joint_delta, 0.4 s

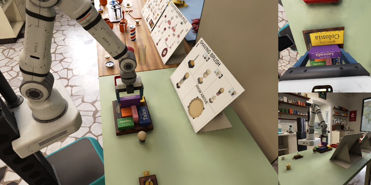R joints 26 17 131 0 32 88, 404 -170 869, 0 0 -100, 92 -40 0, 99. Torso joints 444. Base. Camera 79 -739 1565, 39 59 -71, 83 -56 -1

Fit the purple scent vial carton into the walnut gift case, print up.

R499511503500486501490 B500500500
